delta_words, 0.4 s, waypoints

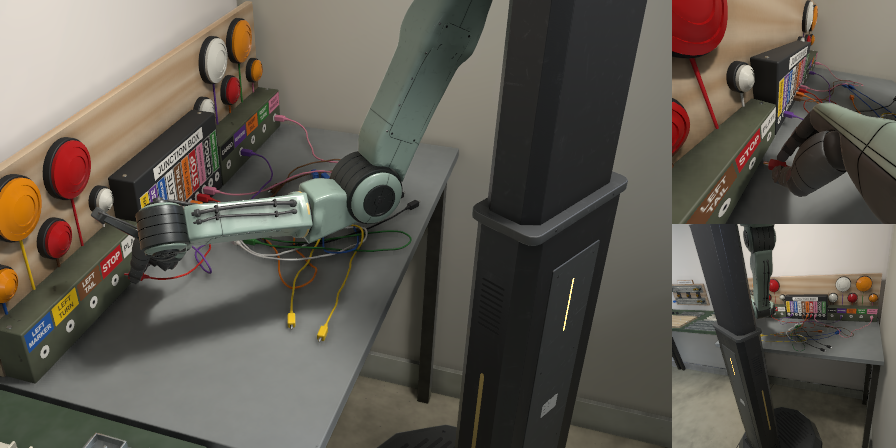R -362 810 1123, -49 86 14, 27 0 96, 0, tips 19 42 148, 22 70 150, 8 54 76, -13 52 67. Base. Camera 880, -1 54 84, 100 1 0

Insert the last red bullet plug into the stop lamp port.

R left 12 down 15 cw 6 tipright 1 close 1t503516495i502485495m500499501r500500500
